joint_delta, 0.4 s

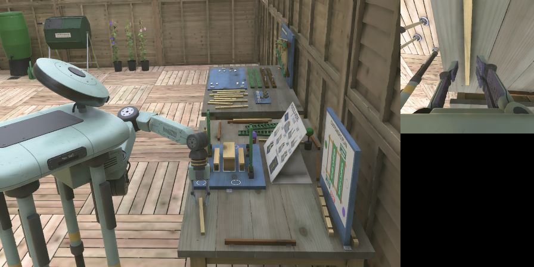R joints -45 108 82 130 60 75 -129, 511 -181 68, -17 -18 -97, 72 -69 0, 39. Torso joints 617. Base. Camera -473 -1183 962, 65 65 -39, 69 -72 -4

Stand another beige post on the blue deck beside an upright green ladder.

R502495517505516488499500 B500500500
